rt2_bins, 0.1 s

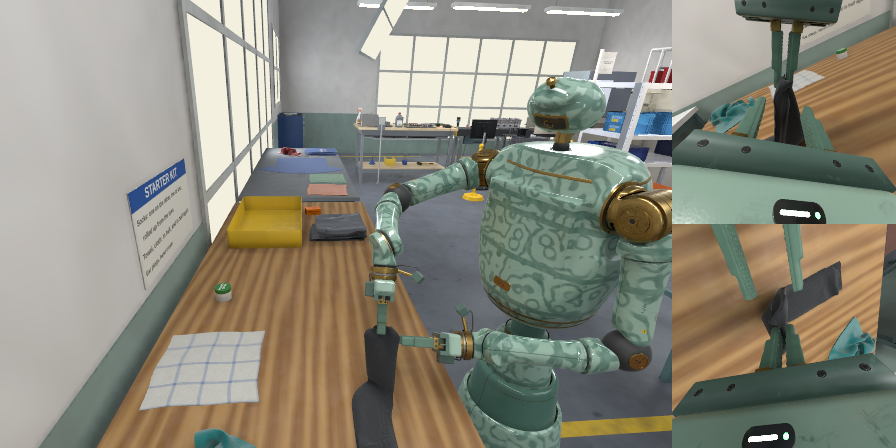R 543 30 959, 19 39 -90, 39 81 43, 7. L 493 65 936, 90 -44 -2, -37 -73 -58, 50. Base. Camera 911 684 1518, -33 -87 -36, -94 34 2

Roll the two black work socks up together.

0 128 128 128 130 128 128 237 132 126 128 128 128 128 139 128 128 128
